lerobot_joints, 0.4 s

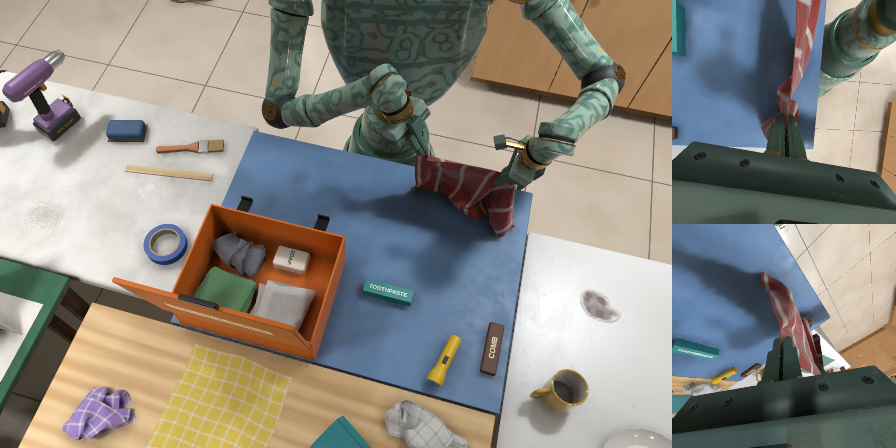R joints 38 13 -61 127 78 -118 -107, 312 52 207, 17 47 -87, -76 62 19, 2. L joints 34 48 -31 113 123 -127 -22, 381 237 193, -13 -33 -94, -93 37 0, 2. Torso joints 409. Base. Camera 1149 -86 1368, -47 -4 -88, -5 100 -2
{"right_j1.pos": 38.1, "right_j2.pos": 13.4, "right_j3.pos": -60.6, "right_j4.pos": 126.9, "right_j5.pos": 78.2, "right_j6.pos": -117.9, "right_j7.pos": -106.6, "right_grip.pos": 2, "left_j1.pos": 34.1, "left_j2.pos": 47.7, "left_j3.pos": -30.8, "left_j4.pos": 112.8, "left_j5.pos": 123.0, "left_j6.pos": -126.6, "left_j7.pos": -22.2, "left_grip.pos": 2, "t1.pos": 408.9, "forward.pos": 0.0, "left.pos": 0.0, "turn_left.pos": 0.0}

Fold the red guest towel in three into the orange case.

{"right_j1.pos": 35.2, "right_j2.pos": 14.6, "right_j3.pos": -56.1, "right_j4.pos": 121.3, "right_j5.pos": 76.7, "right_j6.pos": -112.5, "right_j7.pos": -110.6, "right_grip.pos": 0, "left_j1.pos": 36.1, "left_j2.pos": 42.2, "left_j3.pos": -32.8, "left_j4.pos": 106.0, "left_j5.pos": 117.4, "left_j6.pos": -127.6, "left_j7.pos": -24.8, "left_grip.pos": 3, "t1.pos": 409.8, "forward.pos": 0.2, "left.pos": -0.1, "turn_left.pos": 0.0}
